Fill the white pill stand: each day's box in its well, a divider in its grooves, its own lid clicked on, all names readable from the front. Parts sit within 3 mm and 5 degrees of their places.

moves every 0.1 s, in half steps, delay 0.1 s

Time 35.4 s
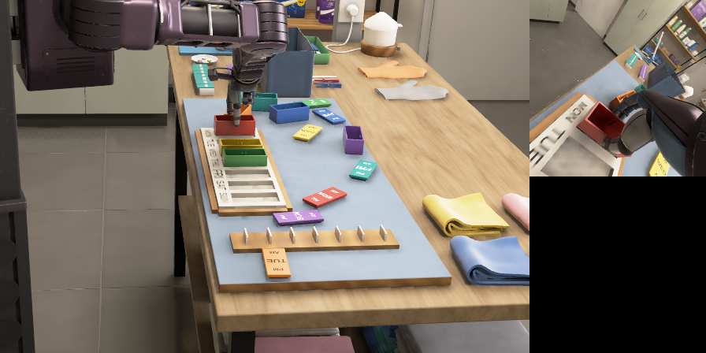C524 R491675722500600500483500599035t513515604i521562605m506563605r492535547l482535542e505601641

R497514500e497520498
R496508499e498512499
Re500504497
hold
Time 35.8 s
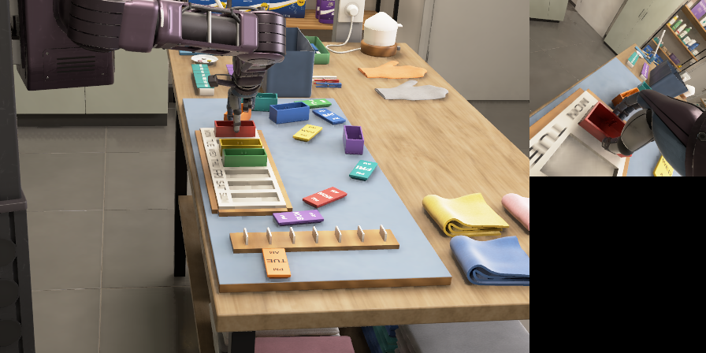C524 R491678722500600500483500599035t513515604i521562605m506563605r492535547l482535542e504605640

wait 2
Rt501508499i499496499m499496499
Rt500501500i500500501m500499500
Rt500498500i500502500m500502500
Rt500497500i500503500m500504500
Rm500503500
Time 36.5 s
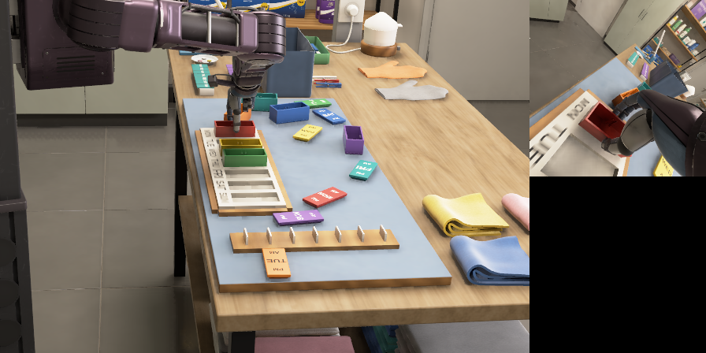C524 R491678722500600500483500599040t513512605i520565606m506565606r492535547l482535542e504605640

Rt500498500
R497492500t499500500i500501500r500498502l500500502
R497478500r500499505l500499502e506500492
R498466499r500499504l501498505e510498487
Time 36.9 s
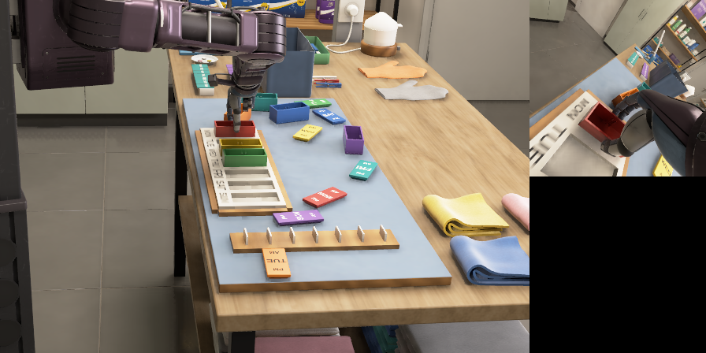C524 R491677722500600500483500599043t513511605i520566606m506567606r492534548l482535543e504605640

R498464499r500500503l500499503
R500470500r500501503l501498503
R497484500r500500503l501499502
Rr500500503l501499502
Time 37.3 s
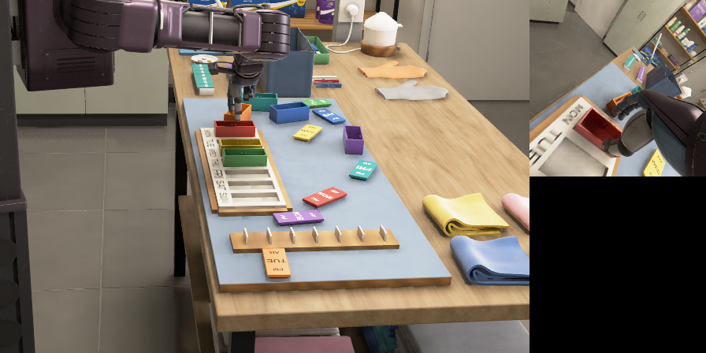C524 R491671722500600500483500599043t512512605i520566606m506567606r492534553l482532548e506603638

hold
Rl500500501
B500501501
B503507506
Rl500501501 B508518515
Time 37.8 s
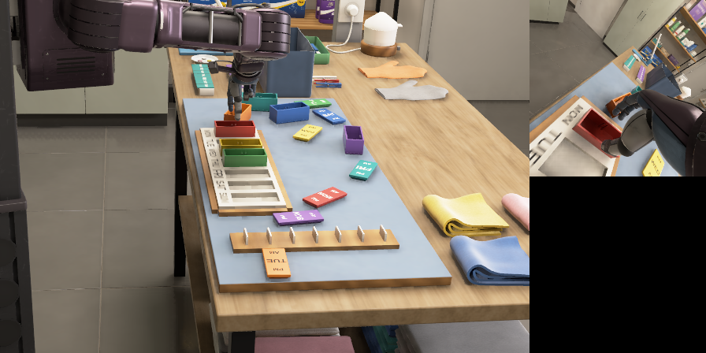C524 R491671722500600500483500599043t512512605i520566606m506567606r492534555l482532549e506603638

B513531525
B517543533
B520551540
B522556544
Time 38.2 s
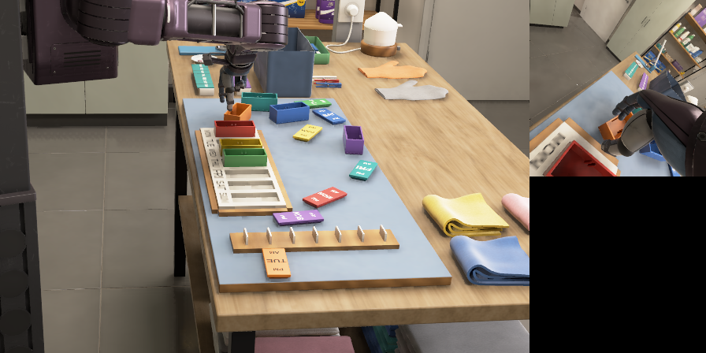C524 R483671745500600500475500597043t512512605i520566606m506567606r492534555l482533550e503603668

R498500499500502500500 B522556545
R500498497 B521554543
B519548538
B516539531
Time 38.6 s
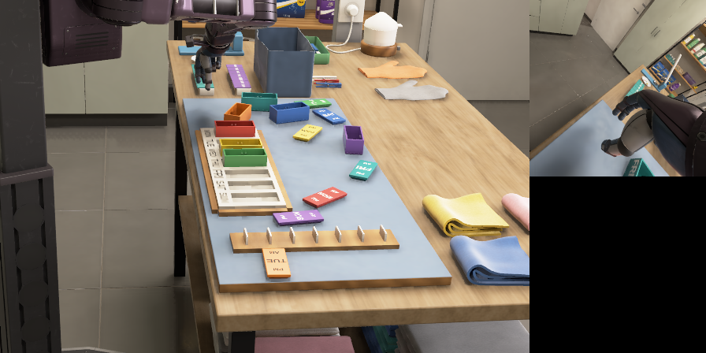C524 R467671776500600500464500593043t512512605i520566606m506567606r492534555l482533550e498603696

B511527522
B506514512
hold
hold
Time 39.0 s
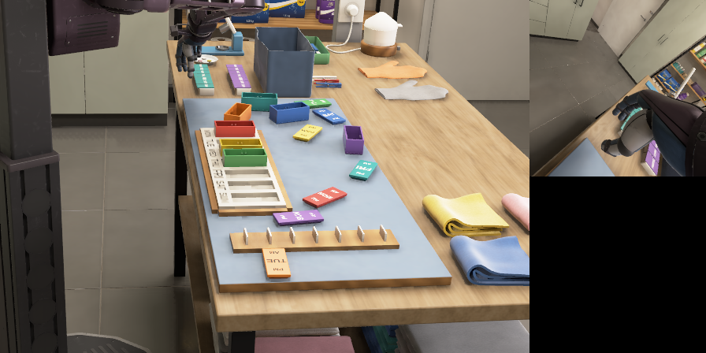C524 R456671794500600499458501591043t512512605i520566606m506567606r492534555l482533550e493603716

hold
hold
hold
hold
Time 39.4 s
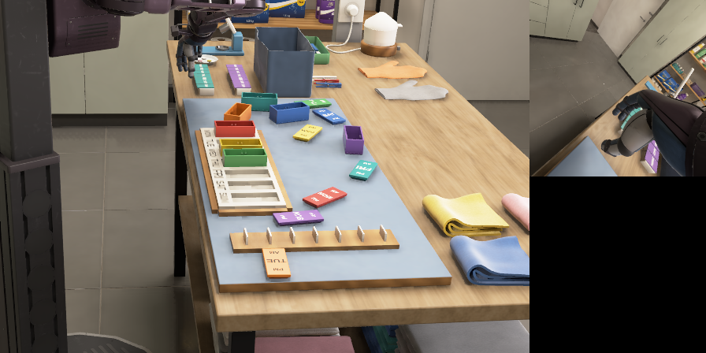C524 R457671793500600500458500591043t512512605i520566606m506567606r492534555l482533550e493603716

hold
R500498497500502500500i499501500m500501500
R503500492500510500500t500499500i499502500m500502500
R511500486500522500500t500496500i500504500m500504500
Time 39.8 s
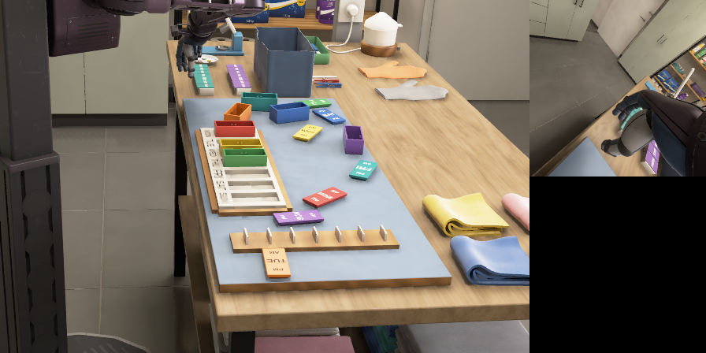C524 R456671793500600500458500591043t512512605i520567606m506567606r492534555l482533550e493603716

R520500473500540500500
R529500462500554500500
R532500457500562500500
R535498456500566500500
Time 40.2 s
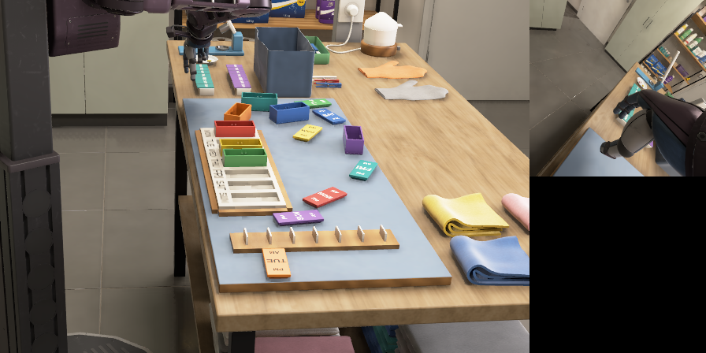C524 R461671788500600500482500598050t512508605i520570606m506570606r492534555l482533550e497602711

R535498456500568500500
R534500458500568500500
R534502458498566499500e506520482
R534502458498566499500e503512490
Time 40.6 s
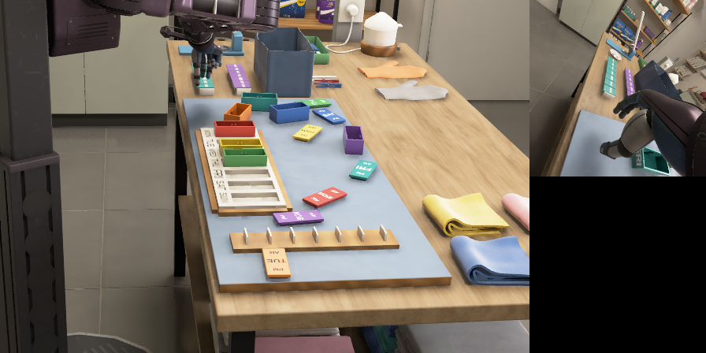C524 R468671779499600500529500596050t512508605i520570606m506571606r492534555l482533550e501609704

R534500455498566499500e503492500
R534500455498568499500e502470511
R534500455498568499500e497438528
R534502458498566499500e486414542
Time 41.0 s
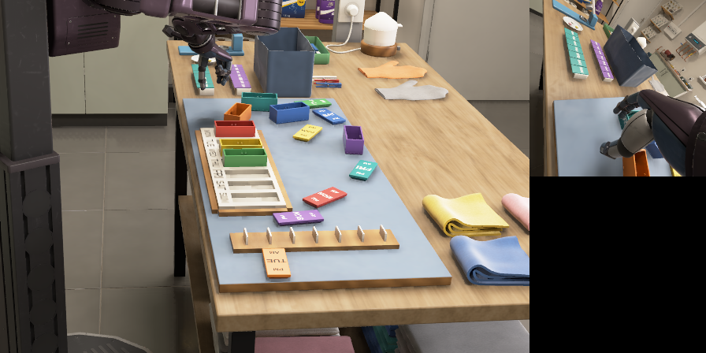C524 R475671770500600500569500572050t512508605i520570606m506571606r492534555l482533550e502608703

R535500456498566499500e479408544
R538500456497568500500
R536500455497568500500
R536498455497568500500e476446525
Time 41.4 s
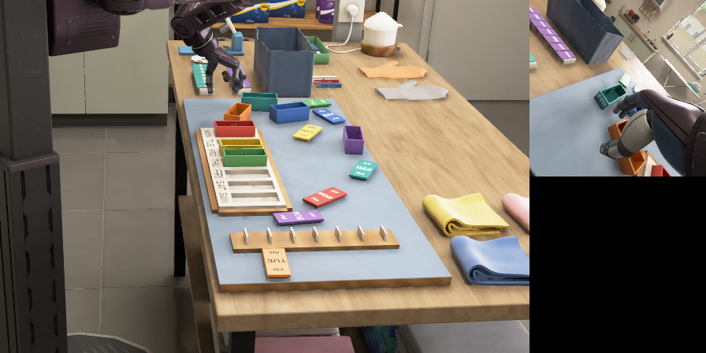C524 R483671761500600501594500533050t512508605i520570606m506571606r492534555l482533550e500592710

R535500456498566499500e478454523
R533502460497564500500e490476510
R524504468497550500500e498492503
R515510476497534500500e499502502
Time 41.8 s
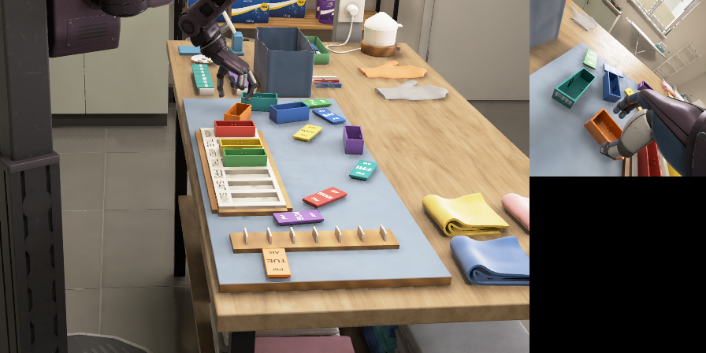C524 R490671753500600501599500488050t512508605i520570606m506571606r492534555l482533550e497584713

R507506488498516499500e499502502
R502502497498506499500e499502502
Re499500502
hold
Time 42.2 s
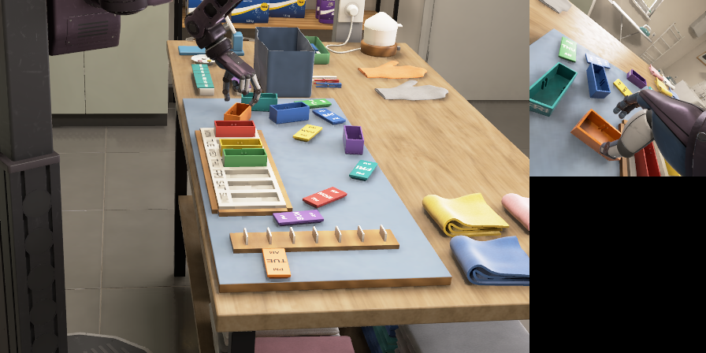C524 R493673749500600500596500472050t512508605i520570606m506571606r492534555l482533550e497585713

hold
hold
R497498500
R496498502
hold
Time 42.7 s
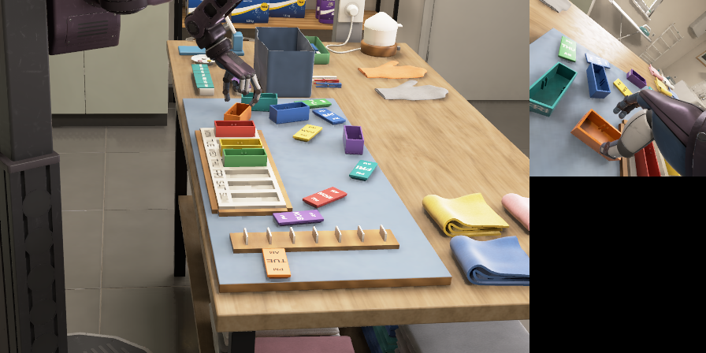C524 R493673750500600500596500472050t512508605i520570606m506571606r492534555l482533550e496585714

R497498500
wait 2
R496512499
R494526498
R494530498
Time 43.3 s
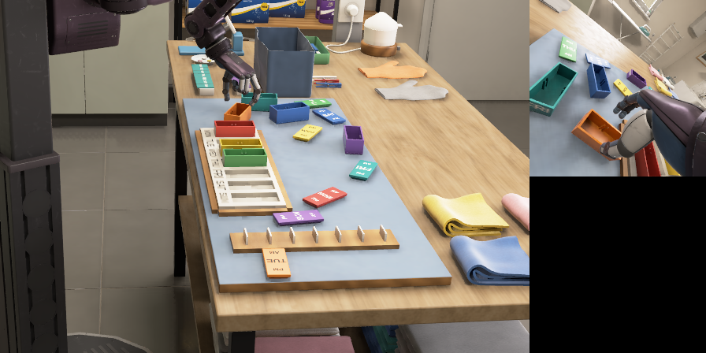C524 R493673750500600500596500472050t512508605i520570606m506571606r492534555l482533550e496585714

R496524499502500501500
R498514499
R498508499
hold
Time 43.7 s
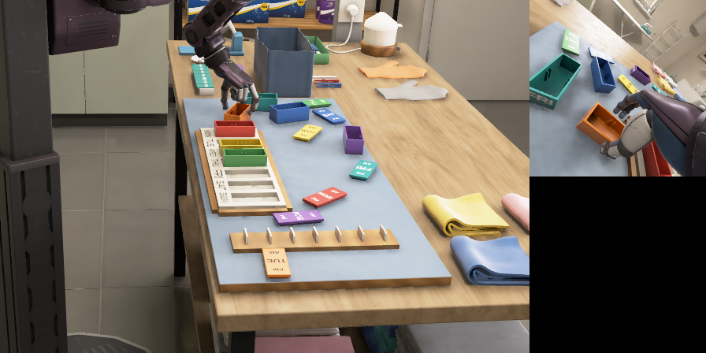C524 R492679749499600500596501472050t512508605i520570606m506571606r492534555l482533550e496590714

hold
Rt500506500i500494500m500494500
Rt500512500i500488500m500488500
Rt500513500i500488500m500487500
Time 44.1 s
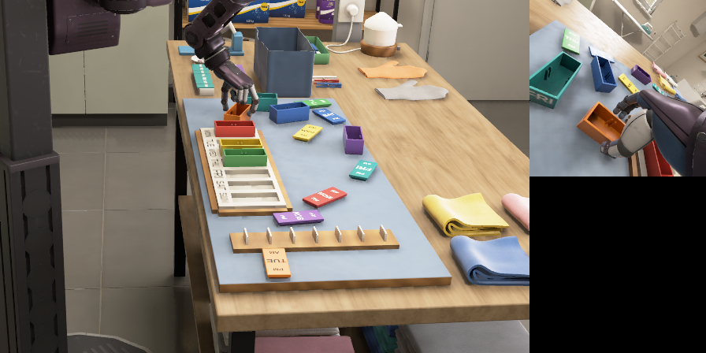C524 R492679749499600500596501472044t512511605i520567606m506567606r492534555l482533550e496590714

Rt500510500i500494500m500494500
Rt501505499i499498499m500498498
Rt501511497i499496498m499496497r500500498l500500498
Rt502516496i499493498m499493497
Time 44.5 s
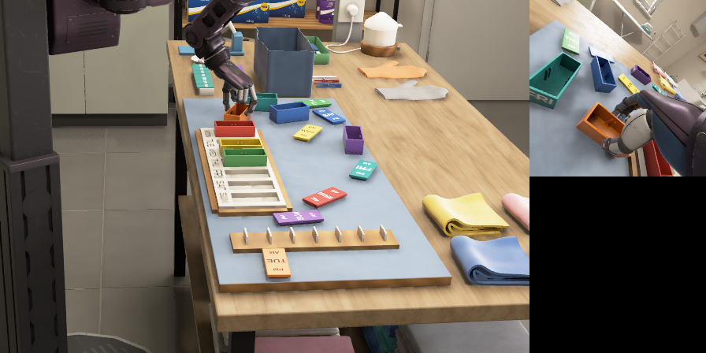C524 R492679749499600500596501472037t512514605i520563606m506563606r492534555l482533550e496590714

Rr500500497
Ri499491499m500492498l501500498
Rt501515497r500500498
Rr500500498l501500498
hold
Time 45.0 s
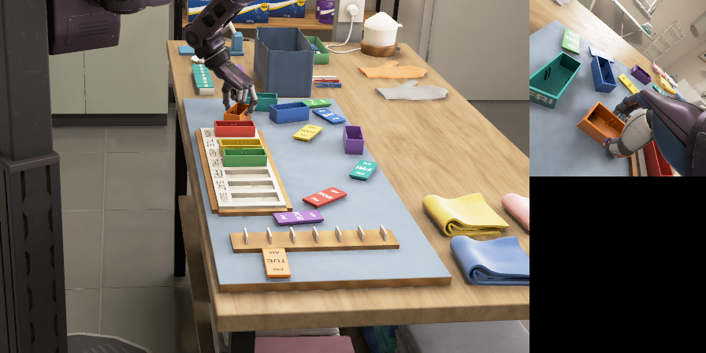C524 R492679749499600500596501472035t513515604i520562606m505562605r492534551l483533547e496590714

R498492499r500500498l500500498
R498480499
R498464496500494500500t500515497r500500498l500500498e505468494
R497450490500484500500e507450488
R500446477501468498500
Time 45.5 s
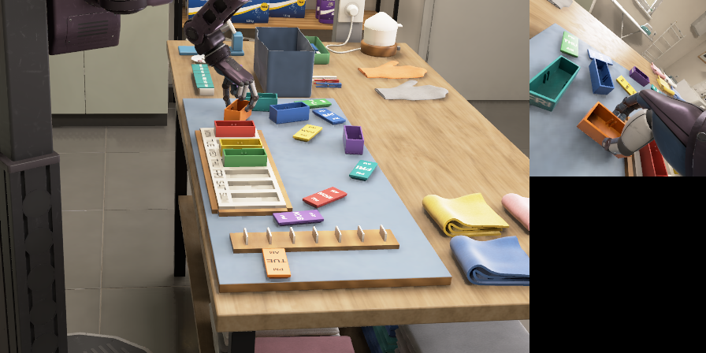C524 R492675749499600500596501474035t513515604i520562606m505562605r492534549l482533545e497586713

R500454463501450498500
R500470453498436499500i499492498r499501499l500501499
R500486450498432499500
R500496450500430500500e542492427
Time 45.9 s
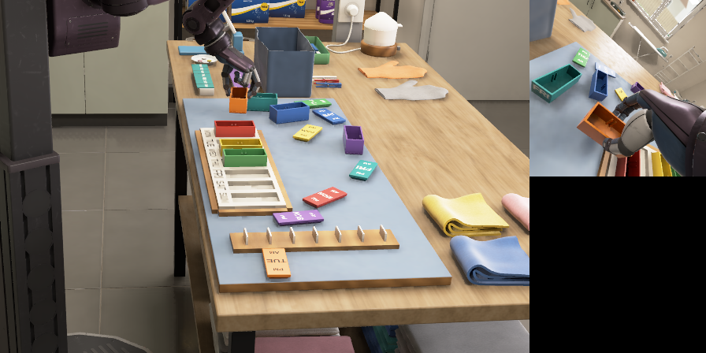C524 R492666743500600501600500505035t512514604i520562606m505562605r492534548l482533544e501575706

R500500450500430500500e544500418
R500500450499432502500e546510402
R500500450499432502500t501516497r500501499l500501500e547520380
R500500450500430500500e542528364
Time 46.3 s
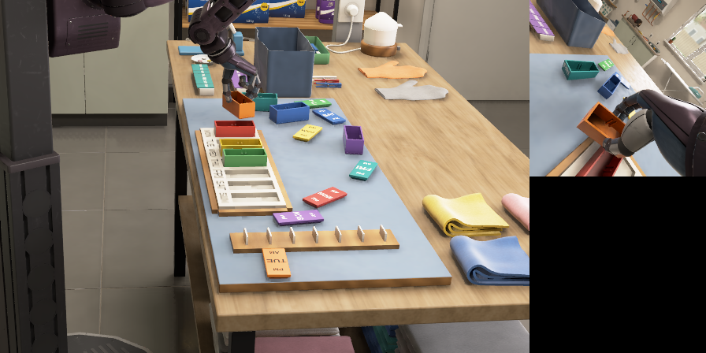C524 R493666732500600500585500552035t512514604i520562605m505562605r491535547l482534543e509574690

R500500450501430498500e530532353
R500498453501430498500e515528354
R502498451500430500500e499520362
R502500451500430500500e488508379
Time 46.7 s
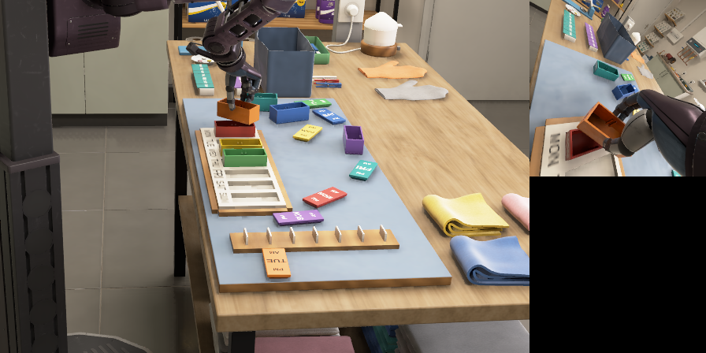C524 R493666722500600500550500586035t512514604i520562605m505562605r491535547l482535543e516580661

R502500451499432502500e481506391
R501500456499436502500e479510412
R502500461500444500500e480510430
R502508471501456498500e486512455
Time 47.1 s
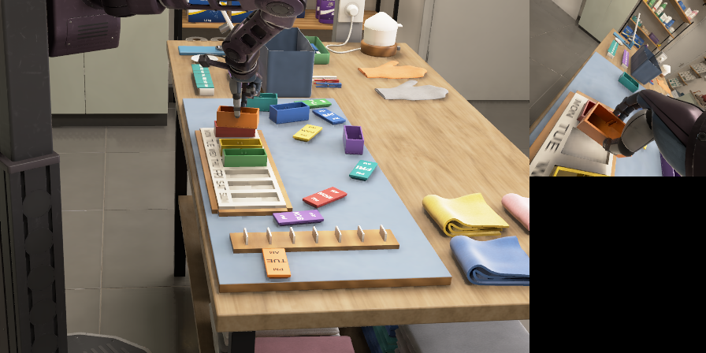C524 R493666712500600499505501600035t512514604i520562605m505562605r491535547l482535543e512582639

R501522486501472498500e494524478
R499532494500486500500e500530497
R498532499e502528501
R499522502e502520501
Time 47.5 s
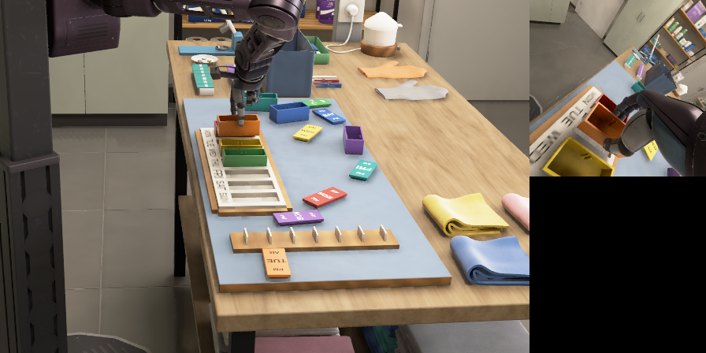C524 R494670708500600500483500598035t512514604i520562605m505562605r491535547l482535543e510587633

R497512500
hold
hold
hold
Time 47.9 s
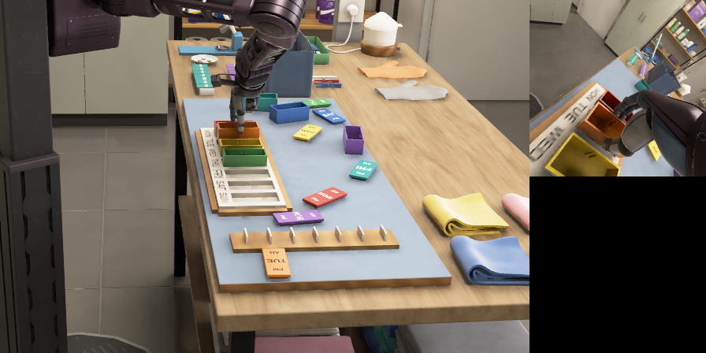C524 R494673708500600500482500598035t512514604i520562605m505562605r491535547l482535543e511589633

R499502504500502500500
R498506506500504500500
R498508506e496520495
R498508503e496520495
R497512500e496520495
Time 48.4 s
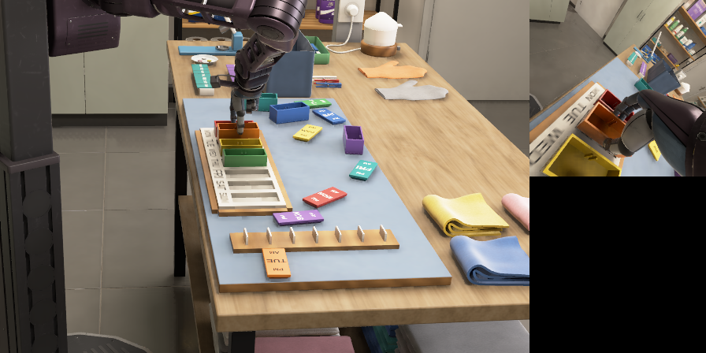C524 R494674709500600500484500599035t512514604i520562605m505562605r491535547l482535543e510592633

R497516500
R497516500
R499512502
hold
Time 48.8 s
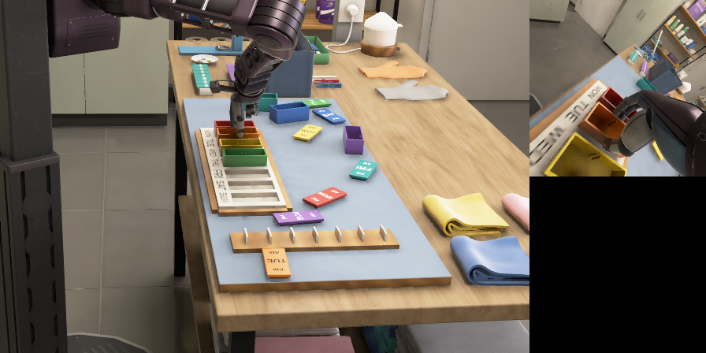C524 R494677709500600500484500599035t512514604i520562605m505562605r491535547l482535543e510595633

hold
Rt502512498i500494499m500495499r500501500
Rt501504500i500498500m500498500r500501500
R499502502498500499500t500499500i500501500m500501500r500499500
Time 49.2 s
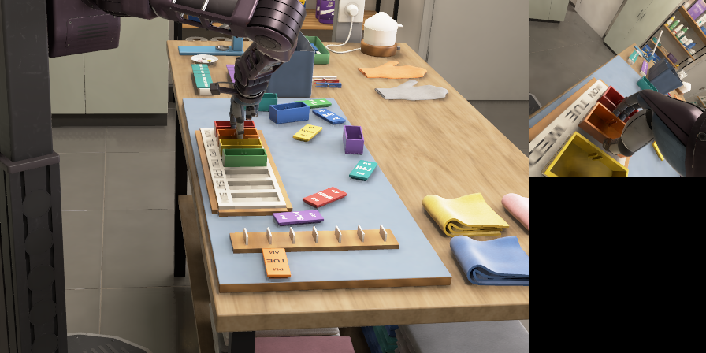C524 R494678709500600501484499599036t512514604i520562605m505562605r492536547l482535543e510595633

Rt499497500i500503500m500503500r500499500
hold
Rt500499500
R497500500m500502500e496508495
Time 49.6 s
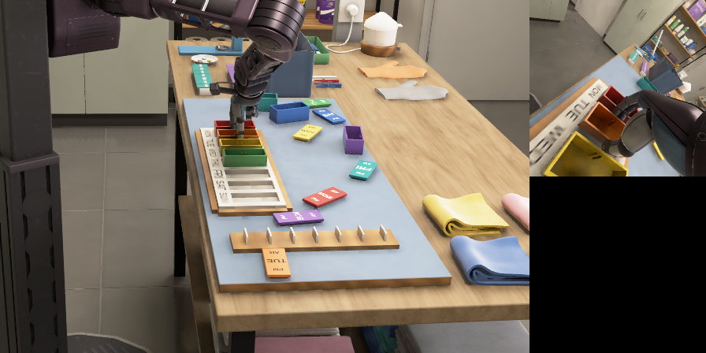C524 R494678709500600500484500599041t512511604i520565605m505564605r492535547l482535543e510595633

R497488500e494504488
R499476504t500499500i500502500m500504500e494500485
R502466521500502500500i500503500m500503500e502490504
R503466542t500497500i500505500m500504500r500498502l500499503
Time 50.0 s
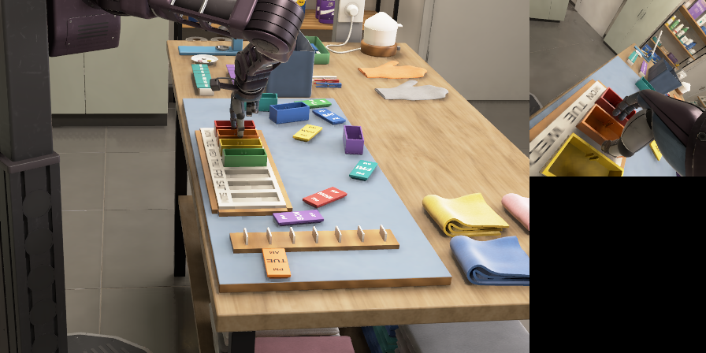C524 R494675709500600500484500599043t512511604i520566605m505567605r492535547l482535543e509596631

R508478573500504500500t501497500m500503500r500499505
R513492602500506500500r500499504l501498503
R515500616500506500500l501499503
R515498621500508500500r500501503l500499503
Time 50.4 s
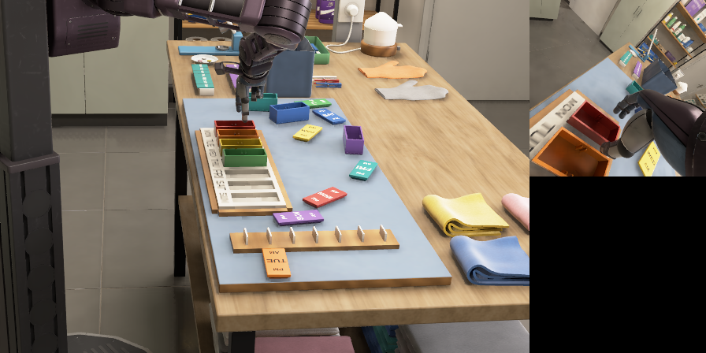C524 R496671725500600500487500599050t512508604i520570605m506570605r492534551l482533546e514595642

R516498619501508498500r500501503l500500503
R516498619501508498500
R517500620501506498500r500500502e492498614
R516500619501506498500
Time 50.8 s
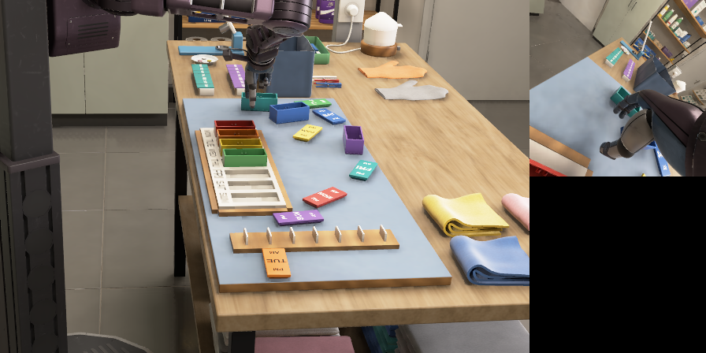C524 R500671749500600500492500600050t513508604i520570605m506570605r492534554l482533550e516597666

R516500619501508498500
R515500611501508498500
R511504588501506498500
R507508560
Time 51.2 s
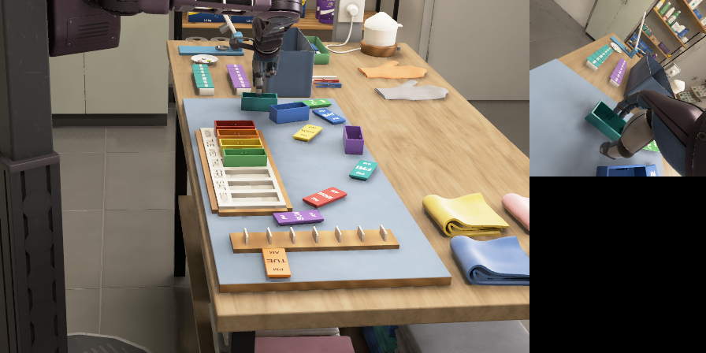C524 R503671772500600499497501600050t513508604i520570605m506570605r492534555l482533550e511597688

R506506529
hold
R500500500
hold
